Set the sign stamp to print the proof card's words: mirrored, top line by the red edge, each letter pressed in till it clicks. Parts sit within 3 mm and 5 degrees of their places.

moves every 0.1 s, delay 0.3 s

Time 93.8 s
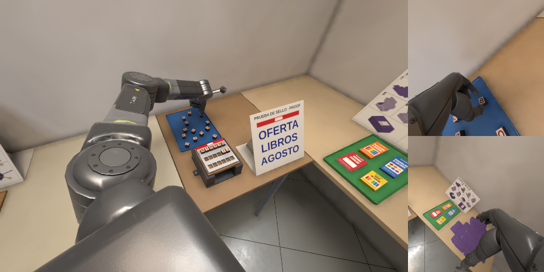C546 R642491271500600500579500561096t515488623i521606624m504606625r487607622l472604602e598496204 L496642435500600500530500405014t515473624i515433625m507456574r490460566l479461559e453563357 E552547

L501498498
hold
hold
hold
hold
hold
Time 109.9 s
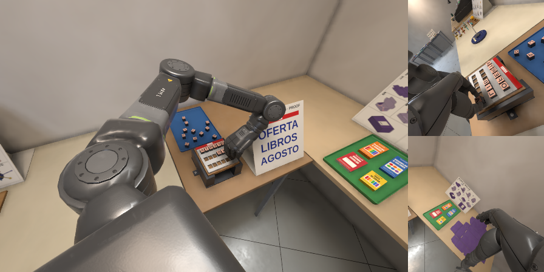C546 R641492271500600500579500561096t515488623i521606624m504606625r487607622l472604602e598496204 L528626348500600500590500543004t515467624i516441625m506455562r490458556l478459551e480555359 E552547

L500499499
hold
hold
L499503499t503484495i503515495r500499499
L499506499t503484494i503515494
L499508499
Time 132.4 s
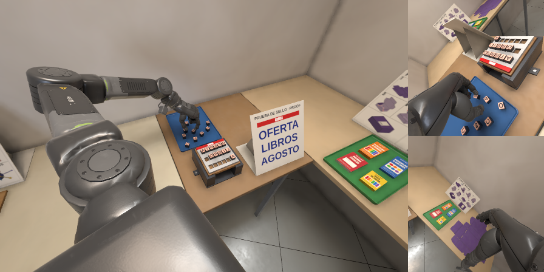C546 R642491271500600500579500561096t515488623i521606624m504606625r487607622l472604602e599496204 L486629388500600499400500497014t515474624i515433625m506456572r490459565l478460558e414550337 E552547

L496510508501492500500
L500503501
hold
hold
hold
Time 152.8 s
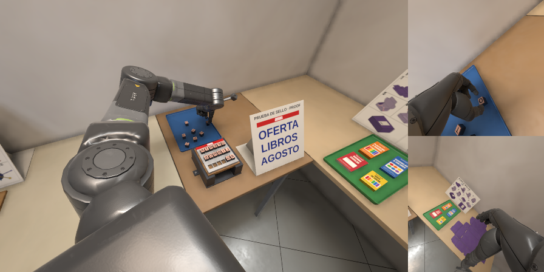C546 R642491271500600500579500561096t515488623i521606624m504606625r487607622l472604602e598496204 L505642418500600500537500407014t515474625i516433625m506456574r490460566l478461559e453559357 E552547

L500501498
L500504498501500499500
L500506498
L500507499t500496500i499502500
L500505499t500494500i500504500
L500502499i500505500
Lt500495500i500505500
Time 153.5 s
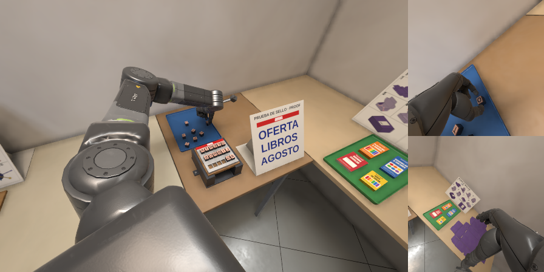C546 R642491271500600500579500561096t515488623i521606624m504606625r487607622l472604602e598496204 L506644418501600500537500407014t515474625i516433625m506456574r490460566l478461559e453560357 E552547

L499499498t500499500i500501500
Lt501494498i501506498r500500499
L499498499t501489496i502511496m500500497r500500497l501500498
L500494499t501486495i502514495
L501487498i502512496m500500497r500500497l501500497
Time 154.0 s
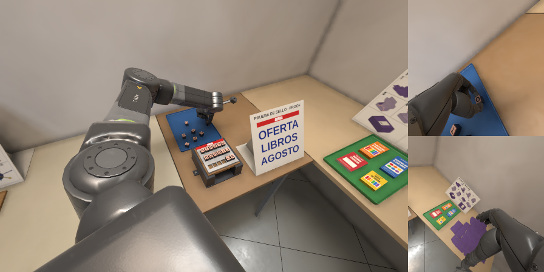C546 R642491271500600500579500561096t515488623i521606624m504606625r487607622l472604602e598496204 L506646418501600500537500407006t515468625i515437626m506456574r490460566l478461559e454561357 E552547

L502472491i502512496m500500497r500500497
L503458481m500500497l500500498
L507449461m500500497r500500497l500500498
L511449441500499500500
L514459427m500500497r500499497l500499498e488489497
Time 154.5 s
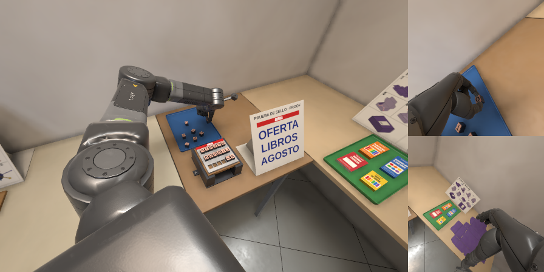C546 R642491271500600500579500561096t515488623i521606624m504606625r487607622l472604602e598496204 L506639416501600501537500407004t515466624i516439625m506456569r490460561l479460556e452559357 E552547

L515473422499498501500e498493500
L516487420e510497504
L516496419m500500497r500499498l500499498
L515501420499499501500
L514502423
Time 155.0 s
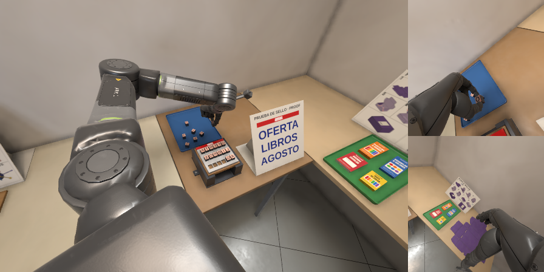C546 R642491271500600500579500561096t515488623i521606624m504606625r487607622l472604602e599497205 L512619385501600501539501408004t515466624i516439625m506456565r490459558l478459553e444553355 E552547

L512505436499499500500t502487496m500499499r499498499
L509507451499499500500
L505507472
L502505488
hold
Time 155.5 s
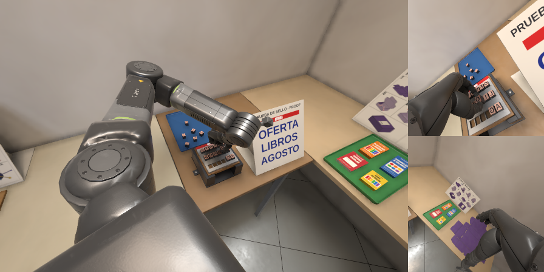C546 R642491271500600500579500561096t515488623i521606624m504606625r487607622l472604602e598496205 L519620349501600501540501408005t515466624i516439625m506455562r490458556l478459551e458556359 E552547

L499500498
hold
hold
hold
hold
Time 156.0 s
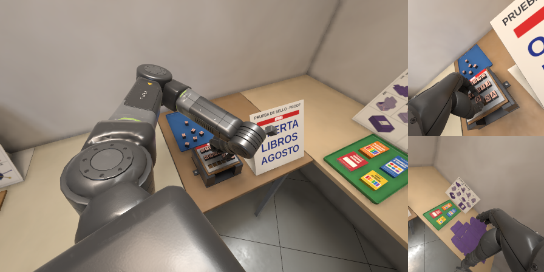C546 R641491271500600500579500561096t515488623i521606624m504606625r487607622l472604602e598496205 L520622344500600500541500409005t515466624i516439625m506455562r490457556l478458551e464559359 E552547

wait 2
L499502499500498500500e503497500
L499506499501496500500e505500500
L499507499
L499507499500499500500
L500505499
L499504499
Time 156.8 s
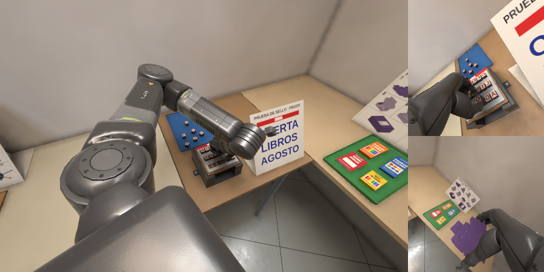C546 R642491271500600500579500561096t515488623i521606624m504606625r487607622l472604602e598496205 L520623344500600500543500410005t515466624i516439625m506455562r490457556l478458551e465559359 E552547

L499503499
L499503499
hold
L500500499
hold
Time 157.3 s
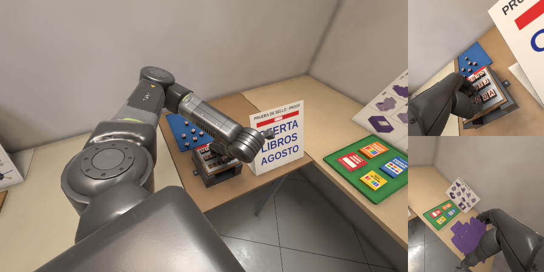C546 R642492271500600500579500561096t515488623i521606624m504606625r487607622l472604602e598497204 L519626344500600500544500410005t515466624i516439625m506455562r490457556l478458551e465561359 E552547

hold
L499502498t502484495i502516495m500500501
L499506498t503475490i504525490r500500501
L500509499t504472488i505527487
L499509499t504473489i505526488
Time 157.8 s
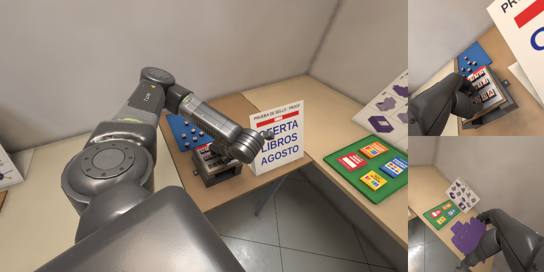C546 R642492271500600500579500561096t515488623i521606624m504606625r487607622l472604602e598497205 L520627344500600500544500410005t515466624i516439625m506455562r490457556l478458551e465561359 E552547

L499508499t504474490i505525489r500500499
Lt503474489
hold
hold
L499504499t501487496i502513496
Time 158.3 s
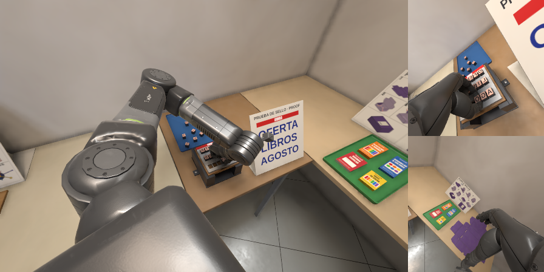C546 R642492271500600500579500561096t515488623i521606624m504606625r487607622l472604602e599497205 L520629345501600501544501410004t515466624i516439625m506455563r490457557l478459551e466562359 E552547

L499501499t500500501i500501500
L499500499t500501500i500499500
L499499499t500501500i500499500
L499498499t500501499i500498499
L499496499t500502500i500498500
L500491499
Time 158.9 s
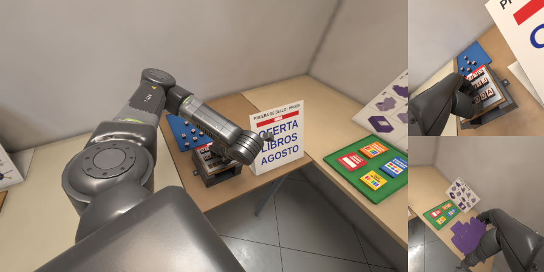C546 R642492271500600500579500561096t515488623i521606624m504606625r487607622l472604602e598497205 L520629344500600500544500410007t515468624i515437625m506455563r490457556l478459551e466562359 E552547

L499485500t500502500
L496480507500505500500t500503500i500499500m500502503r500501504l500500502
L492478517500512500500t500503500i500499500m500500504l500501503
L485485535500523500500i499498500m500500505r500503504l501502506
L478493550500533500500t500502500m500500503r500501505l500501503
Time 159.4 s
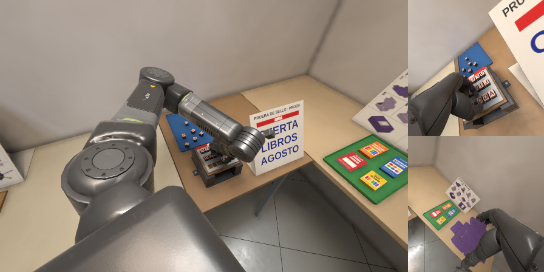C546 R642492271500600500579500561096t515488623i521606624m504606625r487607622l472604602e598497205 L519626344500600500544500410010t515470624i515435625m506455563r490457556l478459551e465561359 E552547

L472500561500539500500i500499500m500503505r500501505l500500502
L471503564501542499500m500502504r500500504l500500502
L471515566501543499500m500501504
L473528564501542499500r500500502
L475542558501538499500m500499502r500500501l501500501
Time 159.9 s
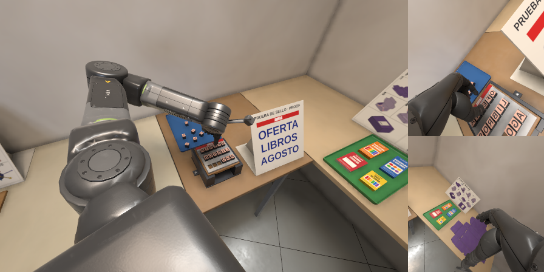C546 R641492271500600500579500561096t515488623i521606624m504606625r487607622l472604602e598497204 L512620363500600499502499400014t515473624i515433625m507457569r490460563l478460556e436553352 E552547

L480546547501531499500l501500501
L487537530501519499500
L494522514501508499500l500500501
L499509503501502499500
hold
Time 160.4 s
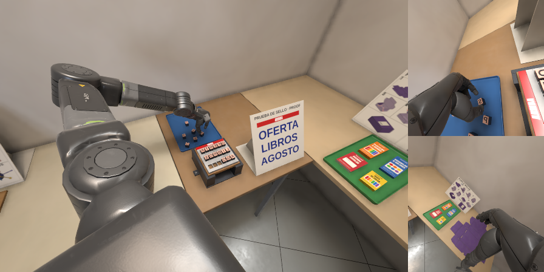C546 R642491271500600500579500561096t515488623i521606624m504606625r487607622l472604602e599497204 L498638395499600499436499423014t515474624i515432625m507457574r490460566l479460558e421551343 E552547

hold
hold
L500500499
hold
hold
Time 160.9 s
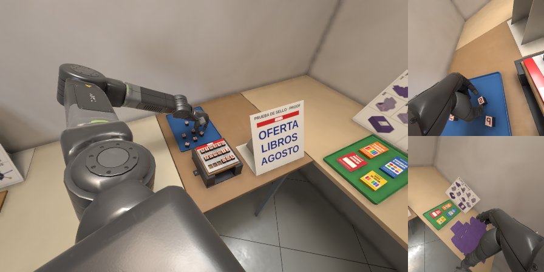C546 R642491271500600500579500561096t515488623i521606624m504606625r487607622l472604602e599497204 L498642397501600500433501425014t515474624i515432625m507457574r490460566l478460559e423553345 E552547

hold
hold
hold
hold
L501498499
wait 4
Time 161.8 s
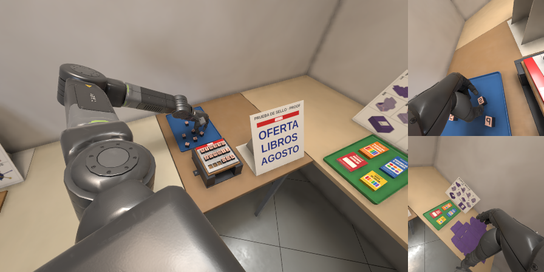C546 R642491271500600500579500561096t515488623i521606624m504606625r487607622l472604602e599497204 L498642397501600500433500425014t515474624i515432625m507457574r490460566l478460559e424553345 E552547

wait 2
L500501498
L500504498500501501500
L500507499
L500507499t501498500i500502500
L499505499t500496500i500504500
L500502499
L500500499t500497500i500504500
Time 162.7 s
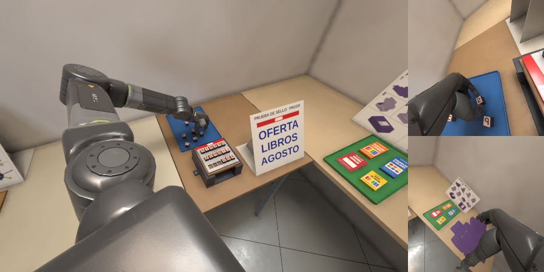C546 R642491271500600500579500561096t515488623i521606624m504606625r487607622l472604602e599497204 L498644397500600500433500426014t515474624i515432625m507457574r490460566l478460559e424553346 E552547

L500500499t500497500i500504500
L500499499t500497500i500504500
L500498499t500497500i500502500
L500494499t500497499i500504499
L500487498t501492498i502509497m500500498r500500497l501500498
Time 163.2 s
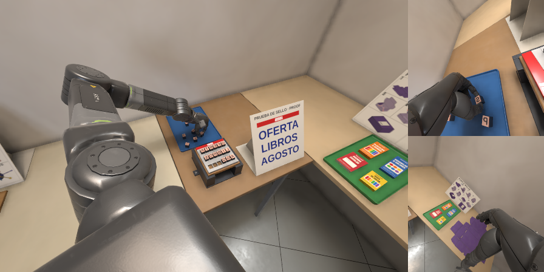C546 R642491271500600500579500561096t515488623i521606624m504606625r487607622l472604602e599497204 L498646397500600500433500426007t515469624i515437625m507457574r490460566l478460559e425553346 E552547

L502472495500504500500t501487496i502514495m500500497
L503459490500509500500m500500497r500500497l501500497
L507452480500520500500t501487496i502513496m500500497r500500497e480493484
L509453470500529500500m500500497r500500497l500500498e481496485
L512461462500538500500m500500497r500500497l500500498e486499489
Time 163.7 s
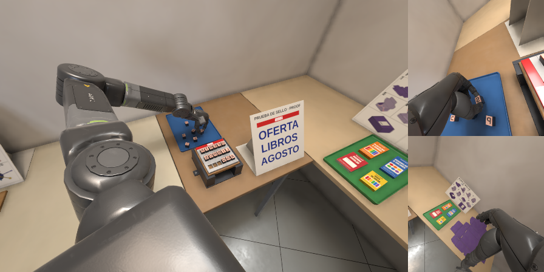C546 R642492271500600500579500561096t515488623i521606624m504606625r487607622l472604602e599497204 L498639396500600500430500428004t515468624i516440625m507457572r490460564l479460557e423552344 E552547

L514472457500543500500m500500497r500500497l500500498e494500496
L516484454499547500500e502501502
L517492452499550500500m500500497r500499497l500499498
L518497450499552500500
L518499448499554500500
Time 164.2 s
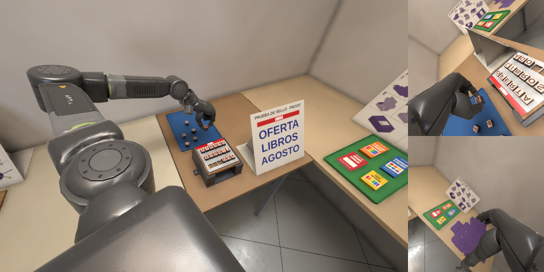C546 R642491271500600500579500561096t515488623i521606624m504606625r487607622l472604602e599496205 L503619380500600501402500479004t515468624i516440625m507457567r490460559l479460554e415550339 E552547

L517501447499554500500m500499498r500499499l500499499
L517502449499552500500e534502524
L514504456500545500500e535501522
L511506466500535500500t502487496m500499499r499498499e531500517
L507508477500523501500
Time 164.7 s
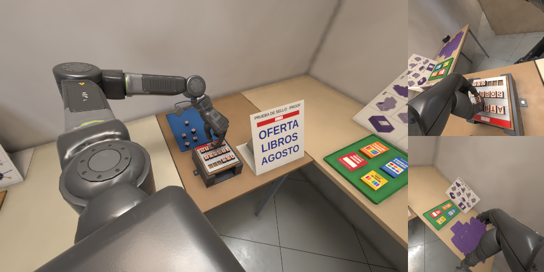C546 R642491271500600500579500561096t515488623i521606624m504606625r487607622l472604602e598496205 L511618354500600500424500565005t515468624i516440625m507456564r490459557l478459552e424551345 E552547

L503505488
L500503495500503500500
hold
hold
hold
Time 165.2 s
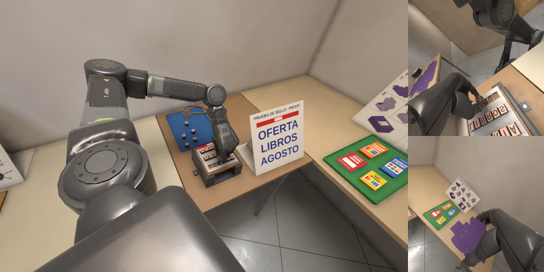C546 R642492271500600500579500561096t515488623i521606624m504606625r487607622l472604602e598497204 L515622342500600500459500591005t515468624i516440625m507455563r490457556l478458551e436552352 E552547

hold
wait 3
L500502499500499500500
L500505499500498500500
L500507499
L500506499
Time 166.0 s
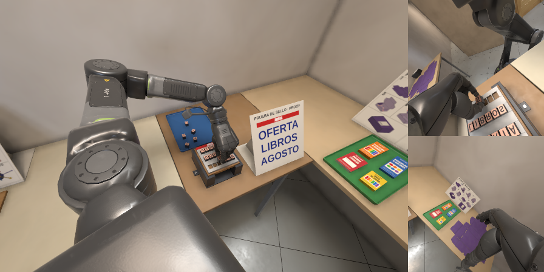C546 R642492271500600500579500561096t515488623i521606624m504606625r487607622l472604602e599497204 L515622342500600500459500591005t515468624i516440625m507455563r490457556l478458551e437552352 E552547

L500505498
L500504498
L500503498
L500503499
hold
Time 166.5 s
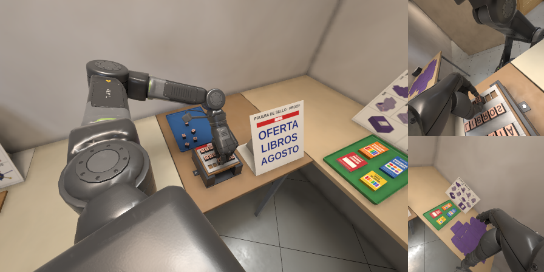C546 R642492271500600500579500561096t515488623i521606624m504606625r487607622l472604602e599497204 L515626342500600500458500591005t515468624i516440625m507455563r490457556l478458551e437553353 E552547

hold
hold
L500503499t502484495i503515495
L500506499t503478492i504521491
L500508498t503477491i504522490
L499509498t502477491i502523490
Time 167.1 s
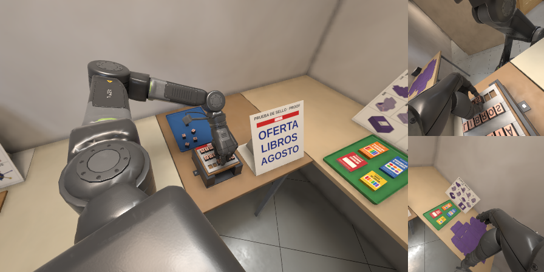C546 R642492271500600500579500561096t515488623i521606624m504606625r487607622l472604602e599497204 L515627342500600500458500591005t515468624i516440625m507455563r490457556l478458551e437553353 E552547

L498509498t501475490i499524489
Lt500471488i493524488
Lt501468486i495527486
Lt504470487
Lt505471488i504527487
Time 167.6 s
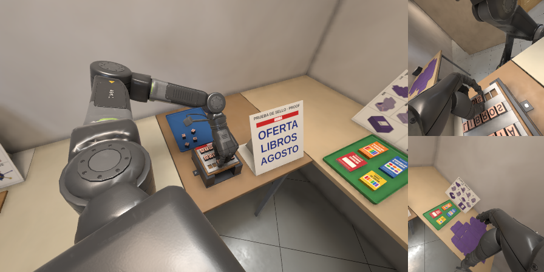C546 R642492271500600500579500561096t515488623i521606624m504606625r487607622l472604602e598497205 L516629343501600500457500590005t519468624i526442625m507455563r490457556l478458551e438554353 E552547

L501508501t505473489i504525488
L501509501t505474490i504524489
L501510500i503524490
L501512500t505475491i504523490
hold
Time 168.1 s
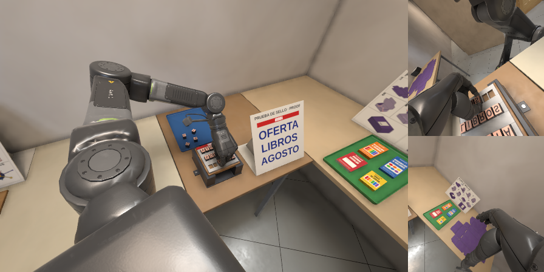C546 R642492271500600500579500561096t515488623i521606624m504606625r487607622l472604602e599497205 L516629342500600500458500591004t513467623i517441624m507455563r490457556l478458551e438554354 E552547

L501512501t505476491i504522491
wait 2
L501507501t502487496i502511496
L501502501t500499500i500499500
L501500501t500501500
L501498501t500501500i499499500
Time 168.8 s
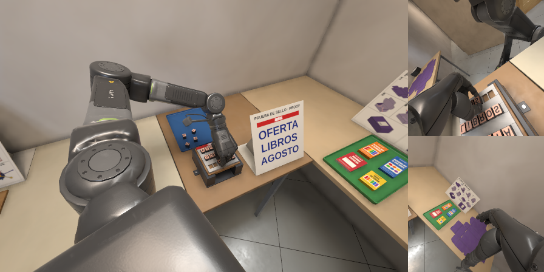C546 R642491271500600500579500561096t515488623i521606624m504606625r487607622l472604602e599497205 L516629342500600500458500591005t513468623i516442624m507455562r490457556l478458551e439554354 E552547

L501497500t500502500i499498500
L501496500t500502500
L501491499
L500485499t500502500i500498500
L498479501499497500500
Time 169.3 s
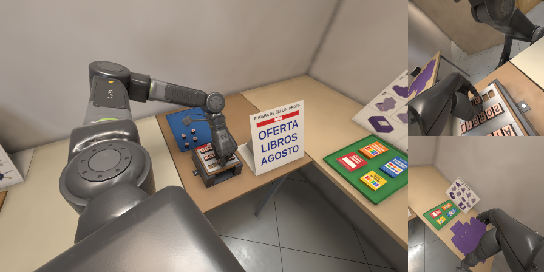C546 R642492271500600500579500561096t515488623i521606624m504606625r487607622l472604602e599497204 L515629342500600500458500591009t513470624i515439625m507455562r490457556l478458551e438554353 E552547

L496478505499492500500t501502500i500497500m500500502r500501502l500501503
L492485515500482500500t502501501m500501507r500502506
L487493526500472501500i500498501m499501508r500501504
L481499536500461501500i500498501m499501507l501502503
L479499542500453500500t501500500m499499503r500500502l501502503
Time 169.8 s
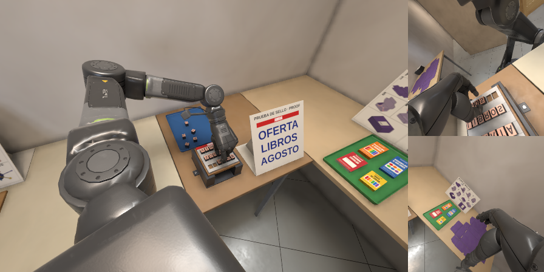C546 R642492271500600500579500561096t515488623i521606624m504606625r487607622l472604602e599497204 L515622343500600499454501589013t513473624i515436625m507455563r490457556l478459552e434552351 E552547

L477499546501450500500m500500502l501500502
L477499547501449500500m500500502r500500502l501500502e471498477
L477501547501449500500r500500502e477499480
L478504546500449500500m500500502r500500502l500500502e483499485
L479511544501452500500r500500502l500500502e491497492
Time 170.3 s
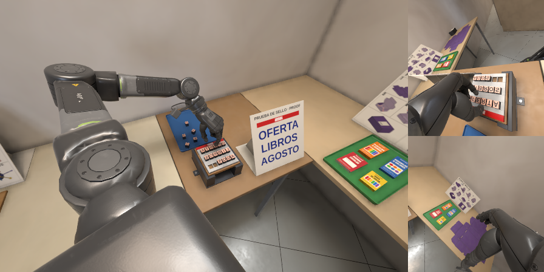C546 R642492271500600500579500561096t515488623i521606624m504606625r487607622l472604602e599497204 L507620360500600499412500547014t514474624i515433626m506456571r490459562l478461557e419550342 E552547

L481518540501456500500e498497499
L483523536501460500500r500501501e504499505
L485528534501462500500r500501501e509502510
L486530532501465500500
L488530527501471501500
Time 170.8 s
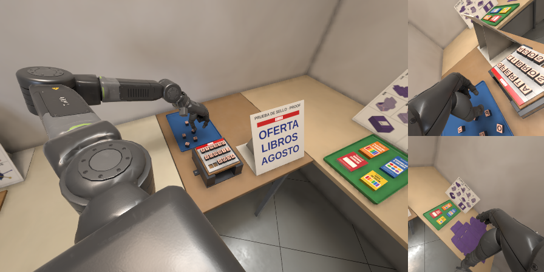C546 R642491271500600500579500561096t515488623i521606624m504606625r487607622l472604602e599496205 L495624385500600499410500455014t515474624i516433626m506456574r490459565l479461560e412549335 E552547

L491527521501478501500
L495520511501487501500
L498510504500494500500
L500503500500498500500
hold
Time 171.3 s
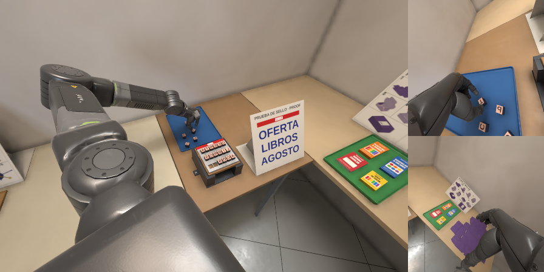C546 R642491271500600500579500561096t515488623i521606624m504606625r487607622l472604602e599496205 L488637400501600500445500417014t515474624i516433626m506456574r490460566l479461560e418551341 E552547

hold
hold
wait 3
L501501498
L501504498501500501500
L500506498
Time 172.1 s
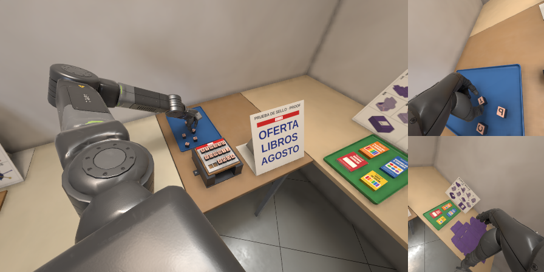C546 R642491271500600500579500561096t515488623i521606624m504606625r487607622l472604602e599496204 L487642402500600500453500412014t515474624i516433626m506456574r490460566l479461560e420552342 E552547

L500507499t500497500i499504500
L500505499t500495500i500506500
L501503499i500506500
Lt500496500i500505500
L500499499t500496500i500502499
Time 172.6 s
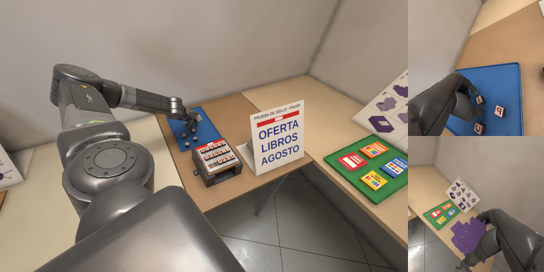C546 R642491271500600500579500561096t515488623i521606624m504606625r487607622l472604602e599496205 L487644402500600500452500412013t515473624i515433626m506456574r490460566l479461560e421552343 E552547

Lt501496499i501507498l500500499
L500498499t501491497i502512496m500500497r500500497l500500498
L500494499t502487496i503516495l501500497
L500487499500501500500t501486495i502514495m500500497r500500497
L501472496500503500500t501485495i502514495m500500497r500500497l501499497
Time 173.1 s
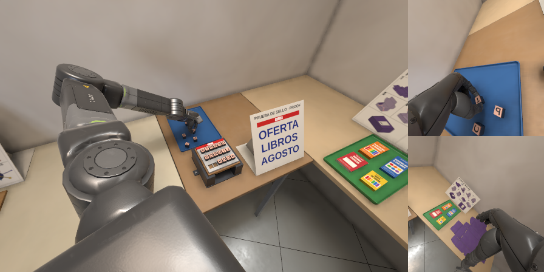C546 R642491271500600500579500561096t515488623i521606624m504606625r487607622l472604602e599496204 L487646402500600500453500412006t515469625i515438626m506456574r490460566l479461560e422552344 E552547

L504459491500508500500m500500497
L507450481500518500500m500500497r500500497l500500498
L511449471500529500500t501486496m500500497r500499497l500500498e477495480
L515460462500538500500e482498482
L517474457500543500500t502486496m500500497r500499497l500499498e489500488
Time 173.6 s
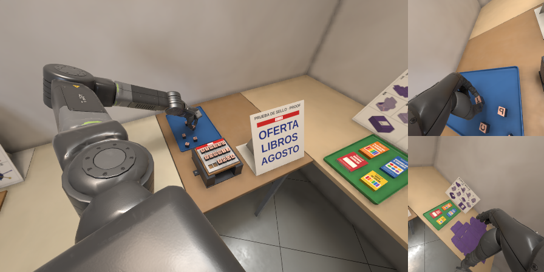C546 R642491271500600500579500561096t515488623i521606624m504606625r487607622l472604602e599496204 L488636400500600500448500414005t515468624i516441625m506456570r490460561l479460555e417550340 E552547

L518487454499547500500e497501496
L519494453499549500500m500500497r500499498l500499498e503503503
L521499451499551500500
L521500449499553500500
L521500448499553500500m500499499r500498499l500499500
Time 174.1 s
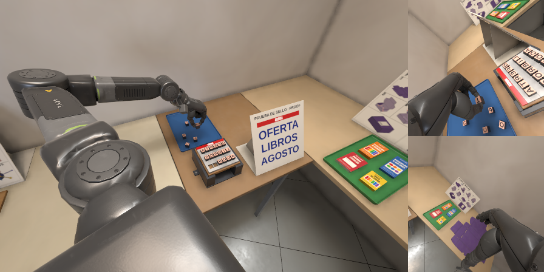C546 R642491271500600500579500561096t515488623i521606624m504606625r487607622l472604602e599497205 L495619383499600501407500463005t515468624i516441625m506456565r490459557l478459552e410549333 E552547

L521500448499553500500
L520501450499551500500
L519502453499548500500
L515504462500539500500
L510507473500528500500
